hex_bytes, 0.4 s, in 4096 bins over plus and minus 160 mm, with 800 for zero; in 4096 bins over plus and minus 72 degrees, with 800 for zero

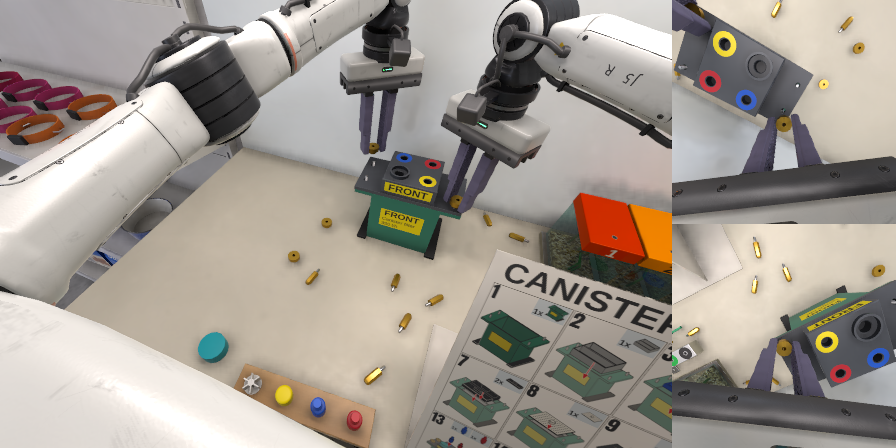R 217 352 368, 0 100 0, -54 0 84, 22. L 75 329 502, 0 100 0, -96 0 -27, 24. Base. Head 23 49. Camera 510, 0 75 66, 100 0 0

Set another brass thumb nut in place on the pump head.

800800800800800800FFF8467F78257FD7FE7FBFFF800800800800800
